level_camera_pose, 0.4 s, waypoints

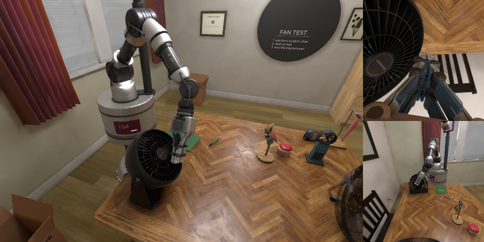R -20 467 472, -18 83 -53, 82 -17 -55, 0. Camera 1421, -1 54 84, 100 1 0
R495617368482583447582483445000

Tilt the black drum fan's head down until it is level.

R493628369494588452583478449000
